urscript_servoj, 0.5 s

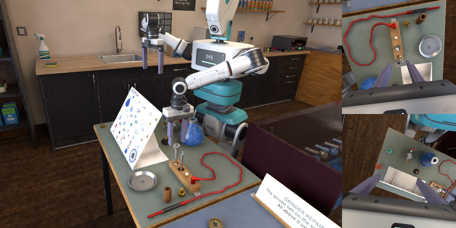R joints 129 45 -101 106 -59 99 -120, 392 -200 383, 0 0 -100, 0 100 0, 128. L joints 107 24 -126 77 -66 68 -62, 548 177 152, 0 0 -100, 97 -25 0, 54. Torso joints 381. Base. Camera 1171 797 687, -62 -66 -42, -74 67 3
servoj([2.2554, 0.7919, -1.7688, 1.8532, -1.0316, 1.7245, -2.0858]) # right
rq_move(0) # right
servoj([1.8755, 0.4206, -2.1950, 1.3354, -1.1539, 1.1821, -1.0851]) # left
rq_move(148) # left
set_torso([0.381])
set_base([0.000, 0.000, 0.0000])

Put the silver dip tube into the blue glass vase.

servoj([1.8406, 0.4122, -2.2053, 1.3293, -1.1787, 1.1493, -1.0816]) # left
set_base([0.000, 0.000, 0.0003])
